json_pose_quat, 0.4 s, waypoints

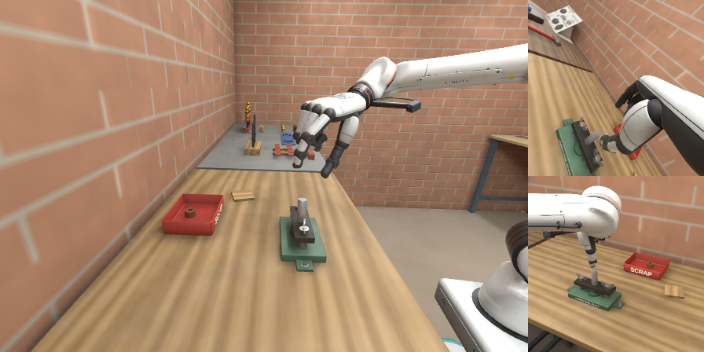R 569 -9 1049, 34 22 -92, 62 68 39, 52, tips 24 16 176, 21 117 178, 9 62 105, -14 57 94, -31 56 84. Base. Camera 592 552 1223, 15 -93 -35, -99 -16 2
{"arm": {"position": [0.569, -0.009, 1.049], "rotation": [0.119, 0.364, 0.908, 0.167], "gripper": 0.052, "thumb": [0.024, 0.016, 0.176], "index": [0.021, 0.117, 0.178], "middle": [0.009, 0.062, 0.105], "ring": [-0.014, 0.057, 0.094], "little": [-0.031, 0.056, 0.084]}, "base": [0.000, 0.000, 0.000]}

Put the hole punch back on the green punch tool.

{"arm": {"position": [0.563, -0.008, 1.068], "rotation": [0.093, 0.355, 0.903, 0.226], "thumb": [0.022, 0.016, 0.176], "index": [0.022, 0.117, 0.178], "ring": [-0.014, 0.058, 0.094], "little": [-0.030, 0.056, 0.084]}}
